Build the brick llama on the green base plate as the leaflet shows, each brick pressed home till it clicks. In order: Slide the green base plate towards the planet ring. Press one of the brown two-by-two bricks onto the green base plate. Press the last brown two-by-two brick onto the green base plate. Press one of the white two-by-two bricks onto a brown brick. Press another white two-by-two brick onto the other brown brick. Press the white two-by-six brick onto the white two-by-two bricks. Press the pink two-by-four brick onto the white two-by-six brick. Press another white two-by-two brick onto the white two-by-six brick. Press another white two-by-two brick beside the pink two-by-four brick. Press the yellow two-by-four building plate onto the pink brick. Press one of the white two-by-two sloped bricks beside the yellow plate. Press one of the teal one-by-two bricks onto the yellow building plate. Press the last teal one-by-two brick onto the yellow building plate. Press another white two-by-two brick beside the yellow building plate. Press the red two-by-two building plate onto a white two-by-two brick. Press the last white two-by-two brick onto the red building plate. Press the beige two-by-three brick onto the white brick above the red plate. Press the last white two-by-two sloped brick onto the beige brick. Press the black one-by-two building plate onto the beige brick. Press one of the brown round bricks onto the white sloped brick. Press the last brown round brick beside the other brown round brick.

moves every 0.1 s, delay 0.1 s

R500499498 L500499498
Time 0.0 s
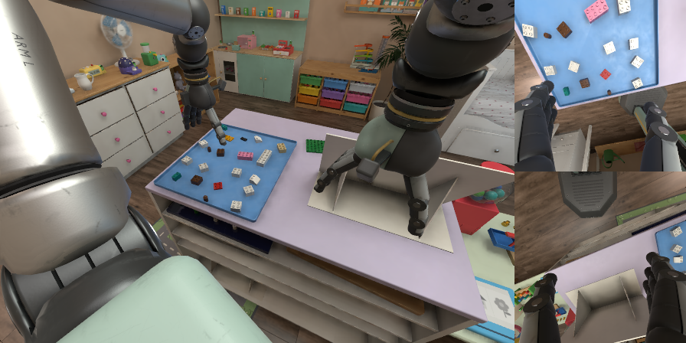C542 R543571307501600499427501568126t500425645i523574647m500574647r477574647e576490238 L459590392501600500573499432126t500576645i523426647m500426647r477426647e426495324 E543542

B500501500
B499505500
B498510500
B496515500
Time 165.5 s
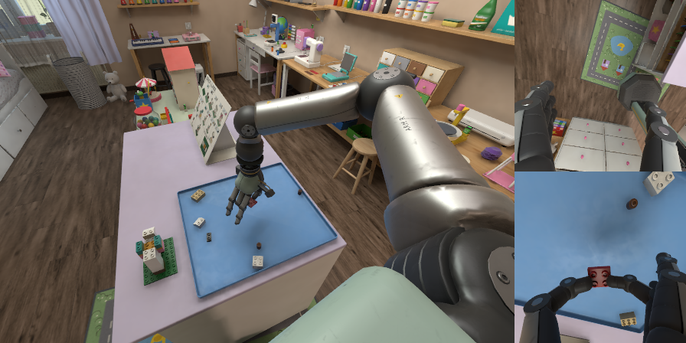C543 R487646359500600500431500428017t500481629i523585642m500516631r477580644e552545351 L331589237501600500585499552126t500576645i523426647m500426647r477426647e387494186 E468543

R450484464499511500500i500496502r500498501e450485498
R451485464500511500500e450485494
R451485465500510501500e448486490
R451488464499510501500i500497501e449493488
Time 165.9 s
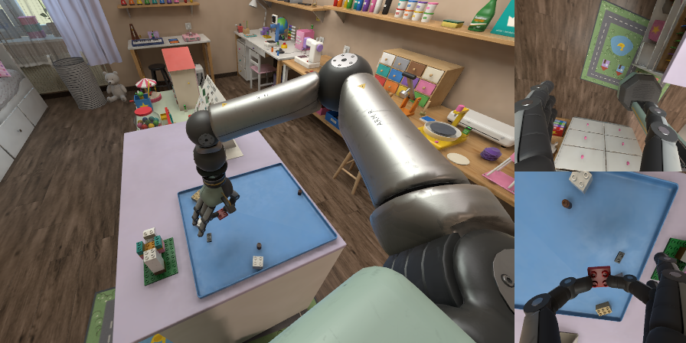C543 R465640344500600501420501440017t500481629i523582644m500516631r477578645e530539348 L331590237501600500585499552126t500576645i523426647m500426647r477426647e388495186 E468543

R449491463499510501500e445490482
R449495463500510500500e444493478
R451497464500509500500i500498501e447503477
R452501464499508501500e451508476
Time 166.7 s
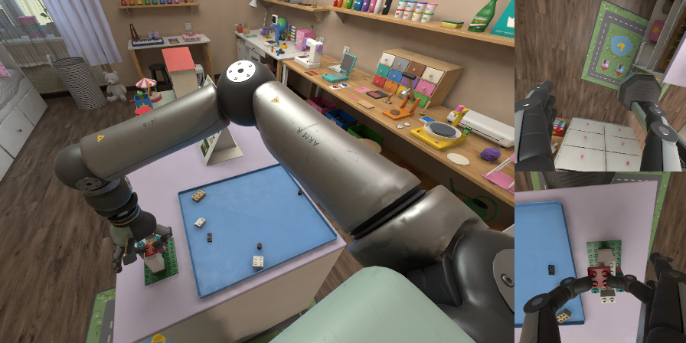C543 R427639317500600500408500460017t500481629i523578645m500516631r477578645e494540333 L332590237501600501585499552126t500576645i523426647m500426647r477426647e388495187 E468543

R500503499
R502500501500500500500
R502499500
R501499500
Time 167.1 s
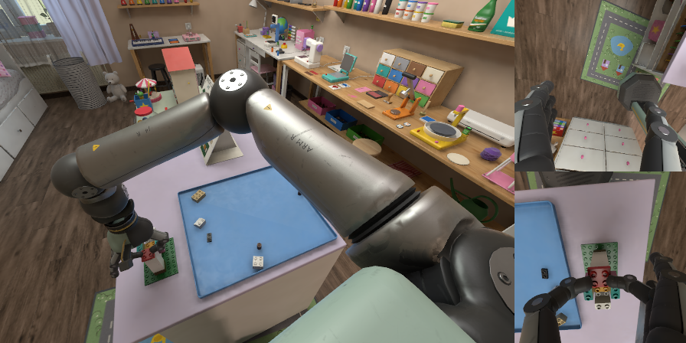C543 R425642316500600500408500460017t500481629i523578645m500516631r477578645e492542331 L332590237501600501585499552126t500576645i523426647m500426647r477426647e388495186 E468543

R500500502
R499502505500501500500
R500503504
R501504502
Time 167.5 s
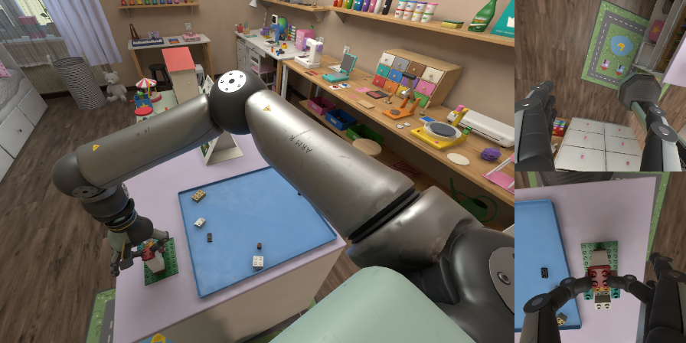C543 R424642317500600500408500461017t500481629i523578645m500516631r477578645e492543331 L332590237501600501585499552126t500576645i523426647m500426647r477426647e388495186 E468543

hold
hold
hold
hold
hold
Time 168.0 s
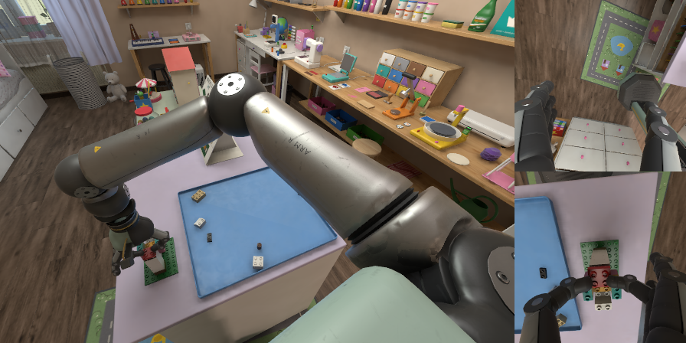C543 R425643318500600500408500461017t500481629i523578645m500516631r477578645e492543331 L332590237501600501585499552126t500576645i523426647m500426647r477426647e388495186 E468543

R502499500
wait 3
R501499500
R500500500
hold
R501500499
R502501499
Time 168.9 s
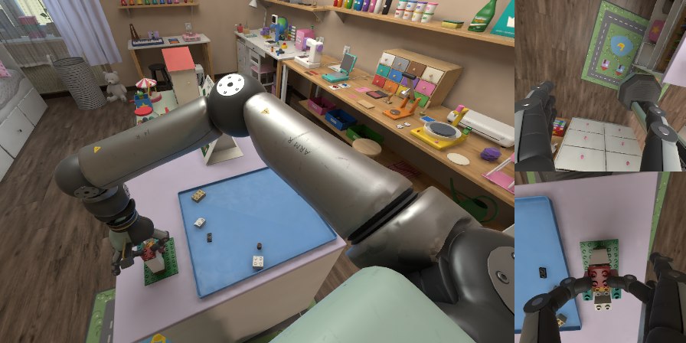C543 R424644318500600500408500461017t500481629i523578645m500516631r477578645e491543331 L332590237501600501585499552126t500576645i523426647m500426647r477426647e388495186 E468543

R502502499
R502504500
R502506500
R502508500
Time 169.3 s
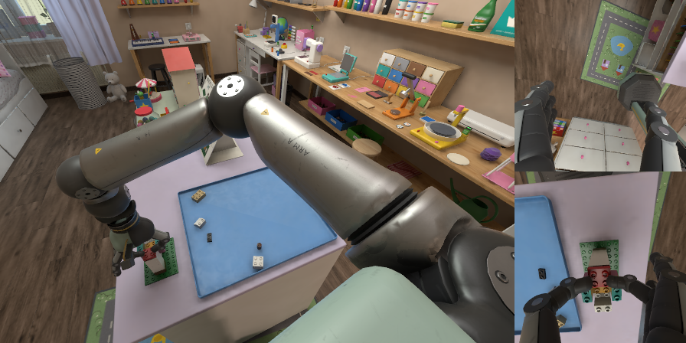C543 R424645317500600500408500461017t500481629i523578645m500516631r477578645e491544331 L332590237501600501585499552126t500576645i523426647m500426647r477426647e388495186 E468543

R502509500
R502507500
hold
R502506500
hold
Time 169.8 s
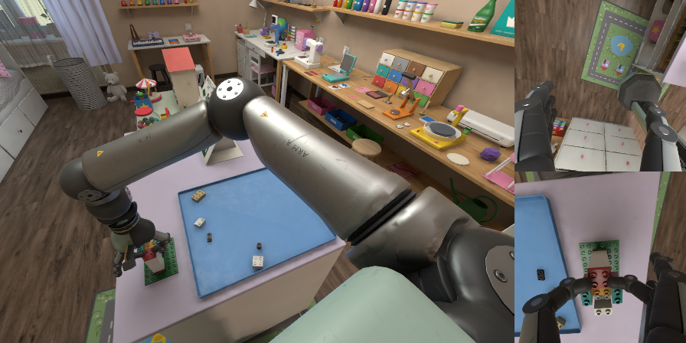C543 R424646318500600500408500461017t500481628i523578645m500516629r477578645e491545332 L331590237501600501585499552126t500576645i523426647m500426647r477426647e387495187 E468543

Rt500505499m500491498
R501502500t500502500m500497500
R501499500t500499500m500500501
R501498500m500501500
R501496500t500499500m500502500
R502493499t500498500
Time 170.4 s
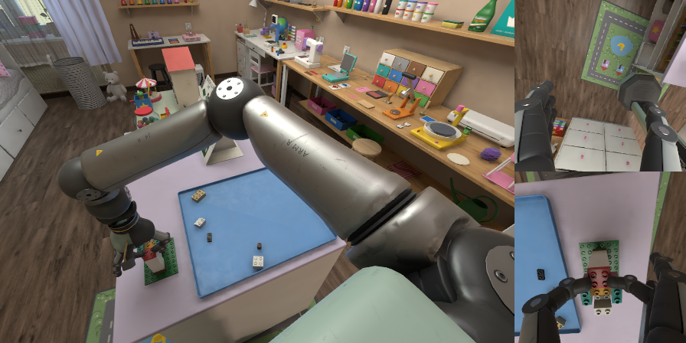C543 R424645318500600500408500461019t500480628i523578645m500517630r477578645e491544331 L332590237501600501585499552126t500576645i523426647m500426647r477426647e388495186 E468543

R502489499
R503483500t500499500i500510495m500502500r500510495
R507478500500501500500i500514492r500515491
R524477500500504500500t500500501i500517489r500516491e519483510
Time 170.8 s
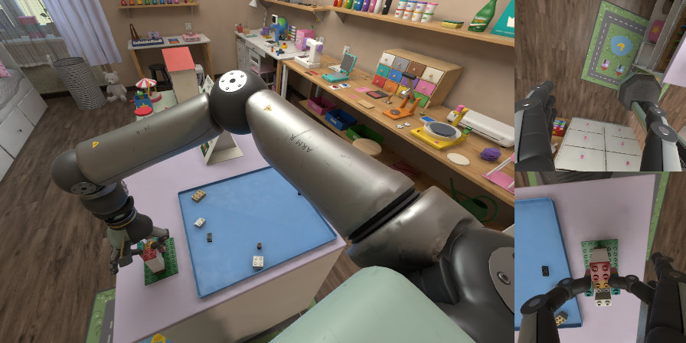C543 R425639318500600500408500461022t500479628i523585642m500519630r477585642e493541332 L332590237501600501585499552126t500576645i523426647m500426647r477426647e388495186 E468543

R542482501500507500500i500513491r500513491e533475516
R555493502500509500500i500510492m500501501r500511492e542482521
R561504502500510500500i500507495r500505496e546497524
R561515502500510500500i500505496r500507494e545508523
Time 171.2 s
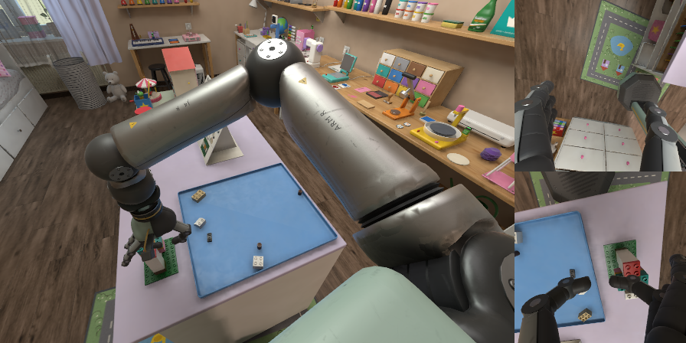C543 R447635318500600500404500473023t500479629i523599632m500520631r477599633e511534341 L332589237501600501585499552126t500576645i523426647m500426647r477426647e388494186 E468543

R558523502500511500500r500504496e541513519
R556526502499512499500i500502499
R557527502499511499500r500501499
R557527502500511500500
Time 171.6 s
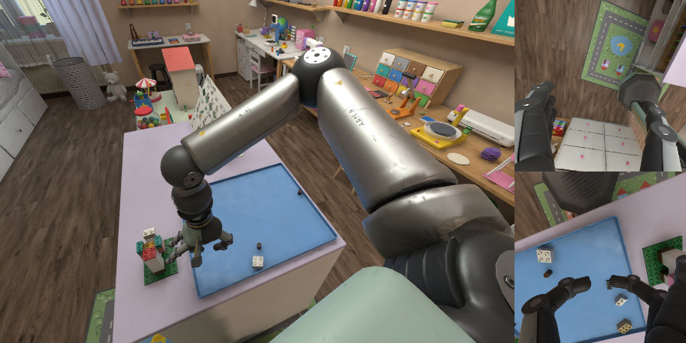C543 R469644319500600500401500488023t500479629i523602629m500520631r477602630e526538347 L331590237501600501585499552126t500576645i523426647m500426647r477426647e388495186 E468543

R557528501500510500500
R553527502500509500500
R547527502500507499500
R533524501500504499500
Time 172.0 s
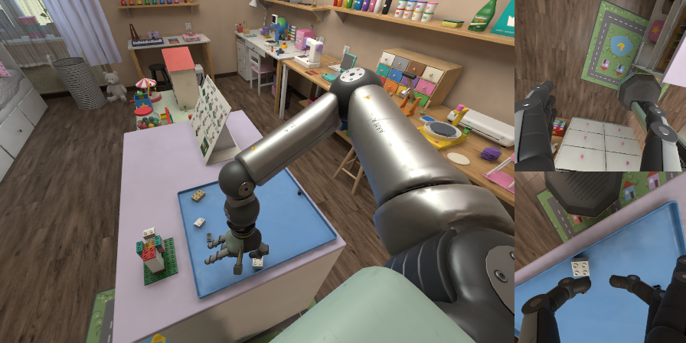C543 R494658320500600500400500504023t500479629i523603629m500520631r477603629e550550352 L331589237501600501585499552126t500576645i523426647m500426647r477426647e387495186 E468543

R519519500
R508510500
hold
hold
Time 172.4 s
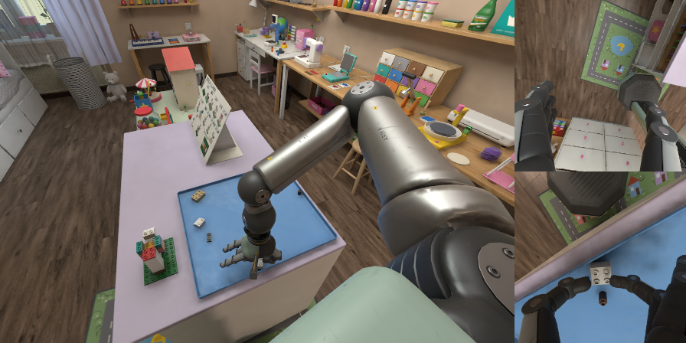C543 R499663320500600499400500505023t500479629i523603629m500520631r477603629e554554351 L331590237501600501585499552126t500576645i523426647m500426647r477426647e387495186 E468543

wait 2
R501500500
hold
R500501501501499500500
R500501502
R500502502500499500500
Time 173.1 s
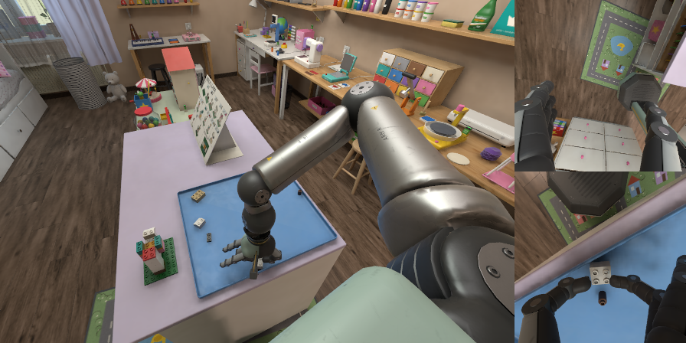C543 R499664320500600500400500505023t500479629i523603629m500520631r477603629e554554352 L331590237501600501585499552126t500576645i523426647m500426647r477426647e387495186 E468543

R501503501
R501505500
R501505499
hold
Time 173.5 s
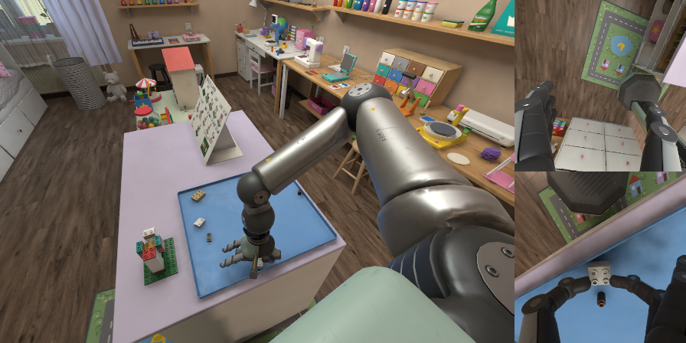C543 R499666321501600500400501504023t500479629i523603629m500520631r477603629e553555352 L331590237501600501585499552126t500576645i523426647m500426647r477426647e387495186 E468543

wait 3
R501500500t500502500m500498500
Rt500505500m500495500
R501500500m500495500
Rt500504500m500495500
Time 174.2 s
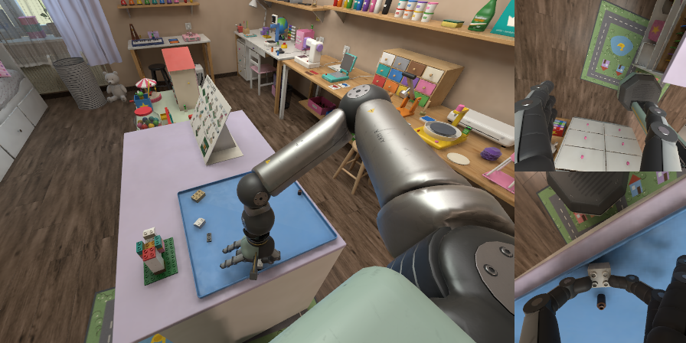C543 R499666321500600500400500504017t500482629i523603629m500517631r477603629e553556352 L331590237501600501585499552126t500576645i523426647m500426647r477426647e387495186 E468543

Rt500499499m500498499
R500499500t500501498i500498502m500495497r500498502
R501496500t500504497i500495504m500491495r500494505
R501491500t500506496i500494505m500490494
R501485499t500506497i500494505m500490495r500494505
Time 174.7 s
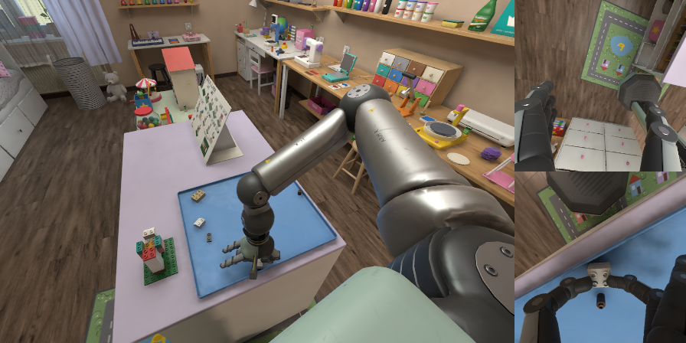C543 R499665321500600500400500504017t500481629i523599632m500516631r477600632e554554352 L331590237501600501585499552126t500576645i523426647m500426647r477426647e387495186 E468543

R499479499t500507497i500494505m500489495r500494505
R488470499500498500500i500494505r500494505
R476465498500496500500i500493505r500493505
R464465497500494500500e468474498
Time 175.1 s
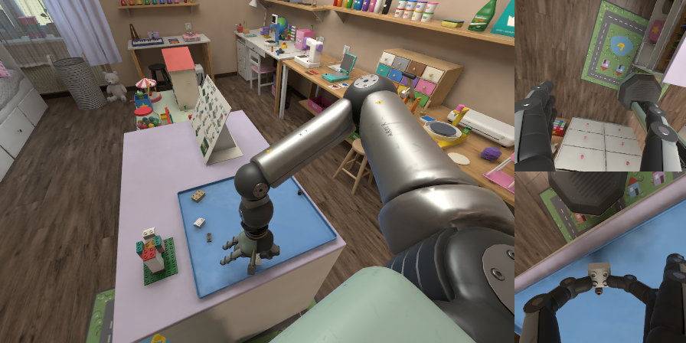C543 R496656321500600500400500503017t500481629i523594637m500516631r477594637e553550351 L331589237501600501585499552126t500576645i523426647m500426647r477426647e387495186 E468543

R455468496500492500500e458476496
R450469496500491500500t500507496i500497502r500497502e456479494
R450470496500490500500e457480491
R452471496500490500500e460482489
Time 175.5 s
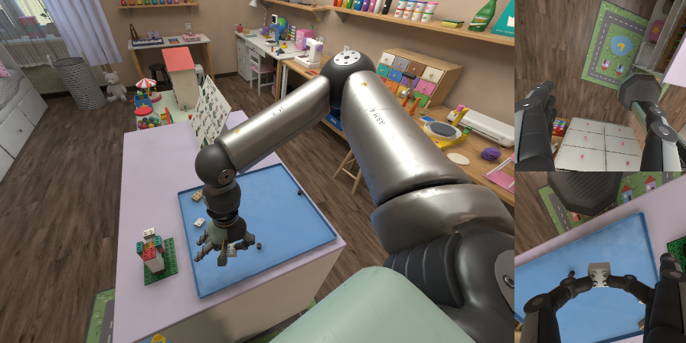C543 R477642320500600500400500491017t500481629i523589640m500516631r477589640e537539350 L331590237501600500585499552126t500576645i523426647m500426647r477426647e387495186 E468543

R452470496499490501500e461477484
R451470497500490501500e461471479
R451471497500490500500e460475477
R451471497500490500500e462483477
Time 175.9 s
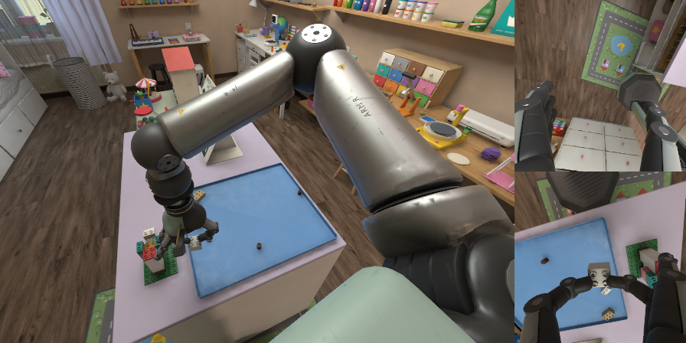C543 R455629319500600500403500476017t500481629i523587641m500516631r477587641e519528342 L331590237501600500585499552126t500576645i523426647m500426647r477426647e388495186 E468543

R452471497500491501500e464487476
R455474497500493501500e465489474
R459479497500494501500
R472493498
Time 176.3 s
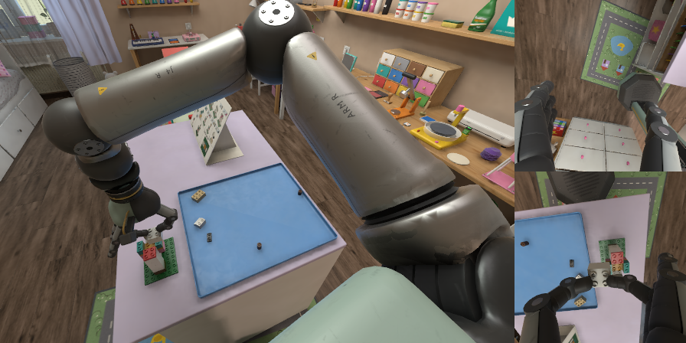C543 R431616317500600500407500462017t500481629i523587641m500516631r477587641e500521329 L331590237501600501585499552126t500576645i523426647m500426647r477426647e388494186 E468543

R484504499
R495506500
hold
hold
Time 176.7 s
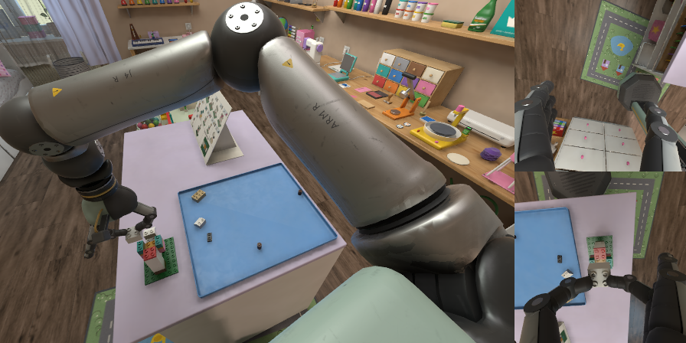C543 R425616317500600500408500461017t500481629i523587641m500516631r477587641e496522327 L332590237501600501585499552126t500576645i523426647m500426647r477426647e388494186 E468543

hold
hold
hold
R501502499 L501501500
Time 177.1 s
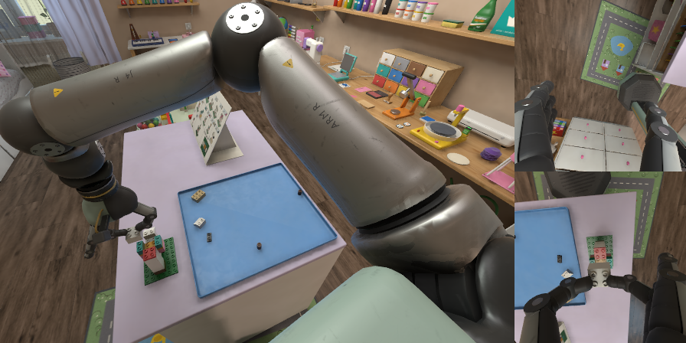C543 R425616317500600500408500461017t500481629i523587641m500516631r477587641e496522327 L331590237501600501585499552126t500576645i523426647m500426647r477426647e388494186 E468543

R502507499e497508498 L502507500e498509503
R502515500e498517498 L502515500e499518502
R502522500e497523499 L502521499e498523502
R501526500e497525500 L501525499e496524502
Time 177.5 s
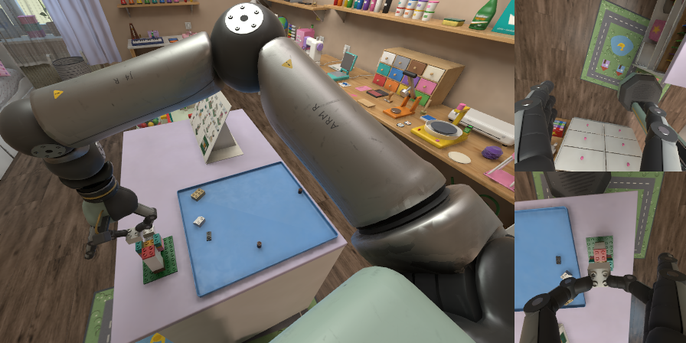C543 R425617317500600500408500461017t500481629i523587641m500516631r477587641e496524327 L331590237501600501585499552126t500576645i523426647m500426647r477426647e387496186 E468543

R501523499e497523499 L501523500e497522502
R501520499e497522499 L502520500e498521503
R502518500e498521499 L502517499e499520503
R502516500e498520499 L502516499e500520503
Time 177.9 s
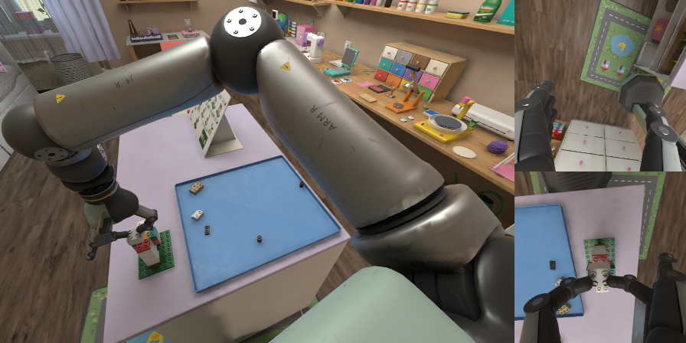C543 R425618317500600500408500461017t500481629i523587641m500516631r477587641e496523327 L332592237501600501585499552126t500576645i523426647m500426647r477426647e387495186 E468543

R502512500e499517497 L502511500e501518503
Re498509498 L501504500
hold
L502499499
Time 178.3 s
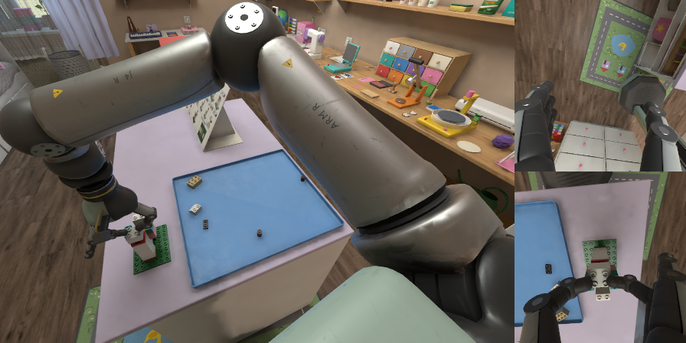C543 R425616317500600500408500461017t500481629i523587641m500516631r477587641e496522327 L331589237501600501585499552126t500576645i523426647m500426647r477426647e388494186 E468543

hold
hold
R500504501
R500507502
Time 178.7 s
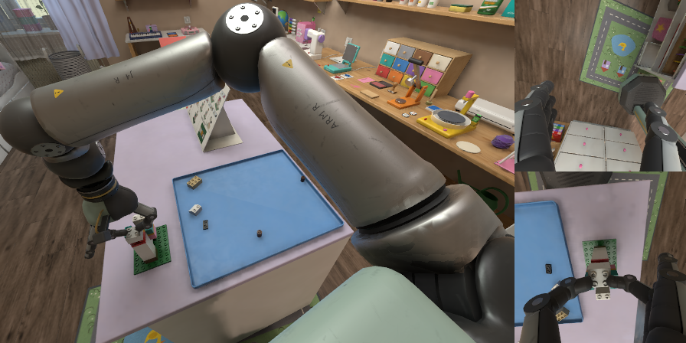C543 R425617317500600500408500461017t500481629i523587641m500516631r477587641e496522327 L331590237501600501585499552126t500576645i523426647m500426647r477426647e388495186 E468543

R500505501
R501501500
hold
hold
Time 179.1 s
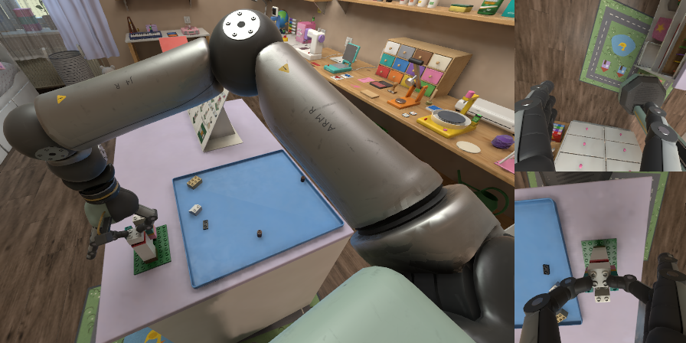C543 R424619318500600500408500461017t500481629i523587641m500516631r477587641e495524327 L331590237501600501585499552126t500576645i523426647m500426647r477426647e388495186 E468543

R501499500
R501500501
R501501500
R501502500
R501504499
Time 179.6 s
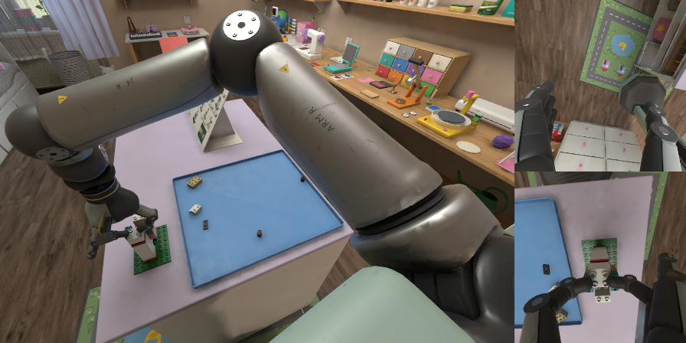C543 R424619318500600500408500461017t500481629i523587641m500516631r477587641e495524327 L331590237501600501585499552126t500576645i523426647m500426647r477426647e388495186 E468543

R502506499
R502508499
R502510500
hold
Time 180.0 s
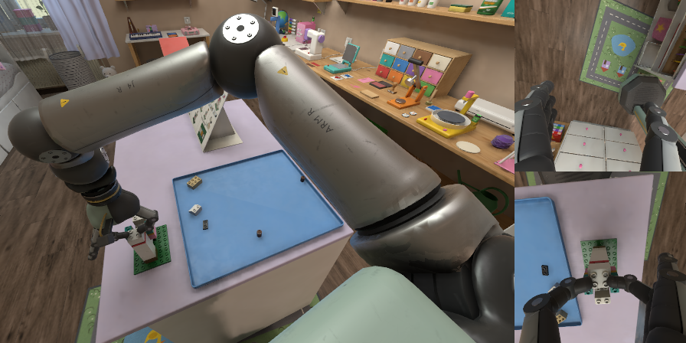C543 R424621318499600500408500461017t500481629i523587641m500516631r477587641e495525328 L331590237501600501585499552126t500576645i523426647m500426647r477426647e387495187 E468543

hold
R502503500t500505498m500491496
R501501500t500502499m500497499
R501499500t500499500m500500501
